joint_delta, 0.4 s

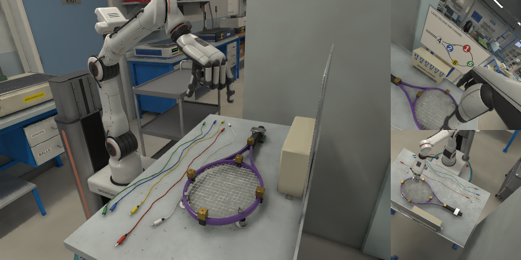R joints 9 -9 75 -22 92 -36, 532 -33 355, 0 0 -100, 100 0 0, 88, tips 21 -10 176, 22 136 178, 9 62 105, -14 57 94, -31 55 85. Torso joints 288. Base. Camera 869 -755 619, -43 79 -44, 89 46 -5

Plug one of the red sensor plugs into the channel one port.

R391425638464419654480t500514500i500484499m500500500r500500500l500500500 B500500500
